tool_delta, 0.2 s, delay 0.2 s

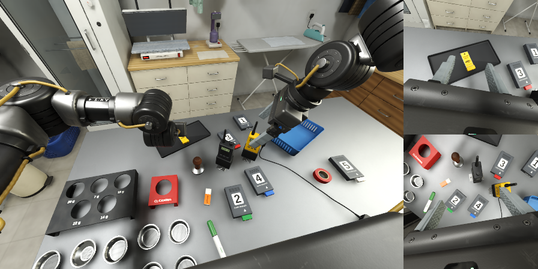R 164 308 306, -34 92 21, 43 -5 90, 110. L -108 436 443, 2 63 78, 100 -2 -1, 61. Base. Head -12 47. Camera 1456, 0 74 68, 100 0 0

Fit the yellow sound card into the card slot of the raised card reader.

R500500500 L483517538524485476500
